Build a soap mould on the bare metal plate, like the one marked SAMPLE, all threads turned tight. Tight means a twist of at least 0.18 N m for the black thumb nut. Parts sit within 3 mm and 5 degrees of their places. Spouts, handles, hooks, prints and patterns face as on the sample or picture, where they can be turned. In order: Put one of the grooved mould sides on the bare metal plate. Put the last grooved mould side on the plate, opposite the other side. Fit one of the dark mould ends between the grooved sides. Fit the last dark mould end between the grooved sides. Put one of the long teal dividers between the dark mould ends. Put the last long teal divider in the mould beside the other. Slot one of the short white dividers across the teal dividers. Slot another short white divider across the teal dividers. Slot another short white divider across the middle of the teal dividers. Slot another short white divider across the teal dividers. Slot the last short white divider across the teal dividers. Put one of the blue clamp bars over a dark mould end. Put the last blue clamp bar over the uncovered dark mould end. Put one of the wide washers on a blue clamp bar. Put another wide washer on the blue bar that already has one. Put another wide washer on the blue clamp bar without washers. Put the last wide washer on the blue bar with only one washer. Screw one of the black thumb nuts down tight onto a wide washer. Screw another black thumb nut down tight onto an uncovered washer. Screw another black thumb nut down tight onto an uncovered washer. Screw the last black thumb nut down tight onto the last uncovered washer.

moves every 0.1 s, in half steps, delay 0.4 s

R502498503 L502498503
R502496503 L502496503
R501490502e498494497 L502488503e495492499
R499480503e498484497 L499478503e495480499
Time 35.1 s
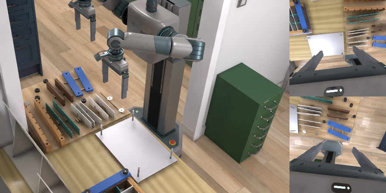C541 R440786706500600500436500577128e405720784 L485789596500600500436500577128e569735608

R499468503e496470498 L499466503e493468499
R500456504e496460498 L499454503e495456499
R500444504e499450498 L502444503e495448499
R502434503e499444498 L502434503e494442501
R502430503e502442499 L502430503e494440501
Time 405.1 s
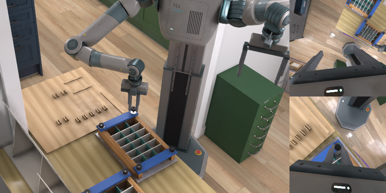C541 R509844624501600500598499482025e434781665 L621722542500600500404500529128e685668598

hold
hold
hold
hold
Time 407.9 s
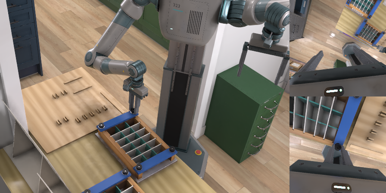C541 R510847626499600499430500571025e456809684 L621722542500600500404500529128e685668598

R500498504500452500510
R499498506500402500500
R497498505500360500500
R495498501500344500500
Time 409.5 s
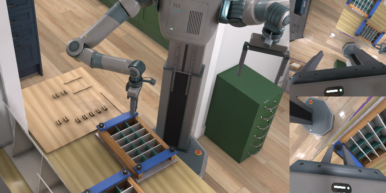C541 R510847625500600500486500401035e436784668 L621722542500600500404500529128e685668598

R499498502500338500500
R499498502501354498500
R499498502501436498500
R501498503501532498482
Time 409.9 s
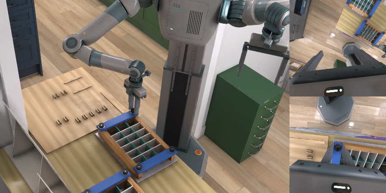C541 R509847625500600500568500427035e433776661 L621722542500600500404500529128e685668598

R500500504500610500500
R500500504500646500500
R501500503500660500500
R501500503500664500500
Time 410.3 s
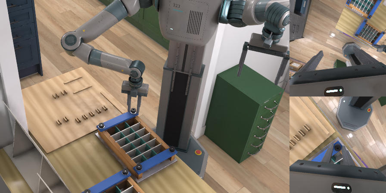C541 R509847625500600501599500483035e431768656 L621722542500600500404500529128e685668598

R501500503500664500491
R501500503500664500500
R501500503500664500500
R501500503500664500500
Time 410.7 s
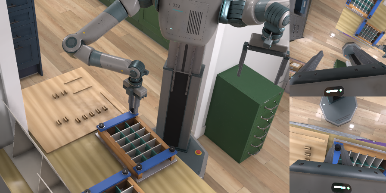C541 R509847625500600500560500420025e432774661 L621722542500600500404500529128e685668598

R501500503500664500500
R500500504500664500500
R500500504500664500500
R500500504500664500500
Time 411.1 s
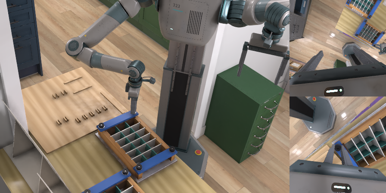C541 R509847625501600500475500403025e435783667 L621722542500600500404500529128e685668598

R500500504500662500500
R500500504500662500500e554562538
R500500504500662500500
R500500504502656501500
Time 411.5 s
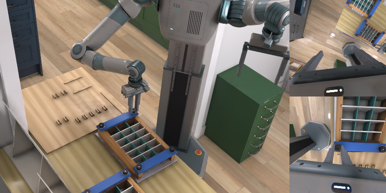C541 R509847625500600499409500459025e440793674 L621722542500600500404500529128e685668598

R500500504502614501500
R500500504500566500500
hold
hold
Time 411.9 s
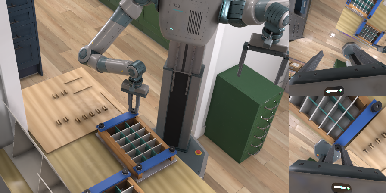C541 R509847625500600499410500544025e448803680 L621722542500600500404500529128e685668598

hold
hold
R501500503500450500510
R501500503500400500500
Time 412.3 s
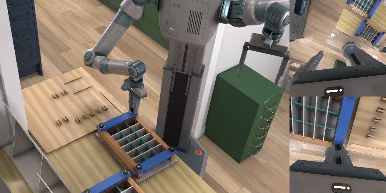C541 R509847625499600499434500575025e455809684 L621722542500600500404500529128e685668598

R499498502500360500500
R499498502500344500500
R498498503503340499500
R498498503503338499500
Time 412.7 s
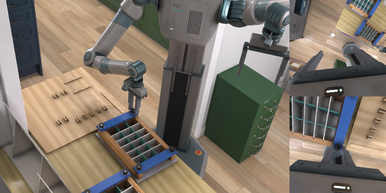C541 R510847625499600499427500568035e455808684 L621722542500600500404500529128e685668598

R498498503501338498500
R498498503500338500500
R501498503500338500500
R501498503500338500500
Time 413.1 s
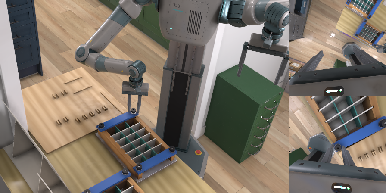C541 R509847625499600499400499502035e445799677 L621722542500600500404500529128e685668598

R501498503501338498500
R499498502501338498500
R498498503500338500500
R499498502500338500500
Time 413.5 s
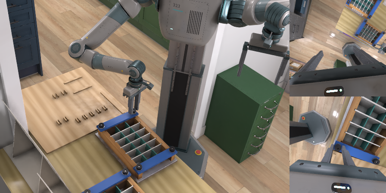C541 R509847625500600500445500417035e438789671 L621722542500600500404500529128e685668598

R501498503500338500500
R501498503501338498500
R499498502501336498500
R498498503500354500500
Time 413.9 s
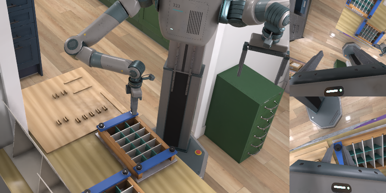C541 R509847625500600500530500405035e434780664 L621722542500600500404500529128e685668598

R498498503500436500500
R501498503500532500484
R501500503500610500500
R501500503500646500500
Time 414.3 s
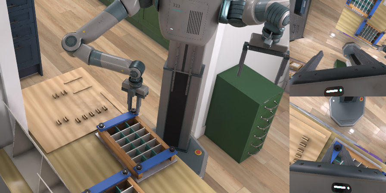C541 R510847625500600500588500453035e432771658 L621722542500600500404500529128e685668598

R501500503500658500500
R501500503500662500493
R499500502500664500504
R499500502500664500500
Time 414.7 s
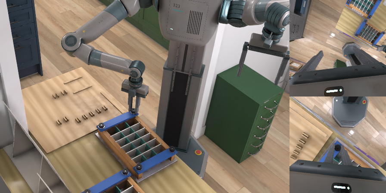C541 R509847625500600500592500462025e432770658 L621722542500600500404500529128e685668598

R499500502500664500500
R498500503500662500500
R498500503500662500500
R500500504500662500500
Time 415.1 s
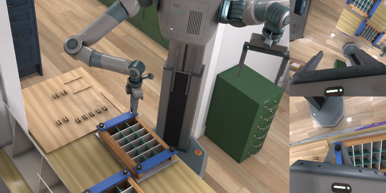C541 R509847625500600500530500405024e434779664 L621722542500600500404500529128e685668598

R500500504500664500500
R500500504500664500500e542558535
R500500504500662500500
R500500504500662500500
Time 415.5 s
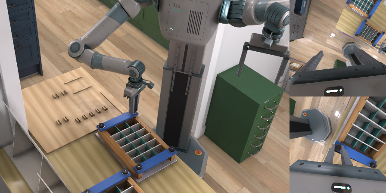C541 R509847625500600500436500423025e438788670 L621722542500600500404500529128e685668598

R500500504500662500500
R500500504500656500500
R500500504500614500500
hold
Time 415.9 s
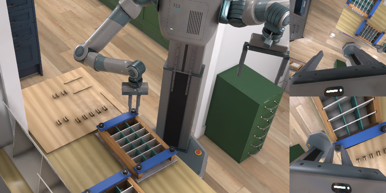C541 R509847625500600499400500491025e444797676 L621722542500600500404500529128e685668598

R500500504500526500500
hold
hold
hold
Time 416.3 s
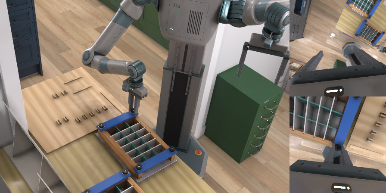C541 R509847625500600499430500571025e453807683 L621722542500600500404500529128e685668598

R501500503502450501510
R501500503502400501500
R500498500500358500500
R499498502500342500500
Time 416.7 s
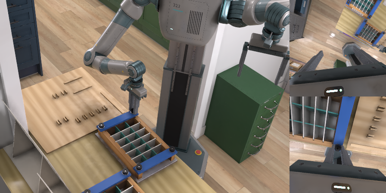C541 R509847625500600499435500576025e455809684 L621722542500600500404500529128e685668598

R499498502501338498500
R500498504501338498500
R500498504501338498500
R500498504500338500500
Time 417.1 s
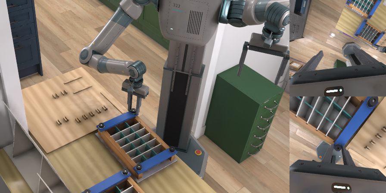C541 R509847625499600500406499535035e450804680 L621722542500600500404500529128e685668598

R501498503500338500500
R501498503500338500500
R499498502500338500500
R499498502500338500500
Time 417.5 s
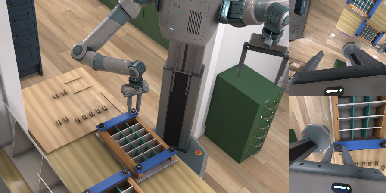C541 R509847625500600500414500449035e441793674 L621722542500600500404500529128e685668598

R498498503501338498500
R499498502501338498500
R499498502500338500500
R501498503500336500500
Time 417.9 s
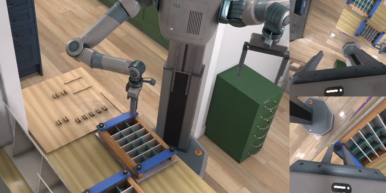C541 R510847625500600499475499403035e436784667 L621722542500600500404500529128e685668598

R501498503500336500500
R501498503500354500500
R499498502500436500500
R499498502501532498483
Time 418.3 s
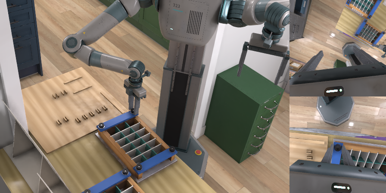C541 R509847625500600500568500427035e433775661 L621722542500600500404500529128e685668598

R500500504501610498500
R500500504500646500500
R501500503500660500500
R501500503500662500500
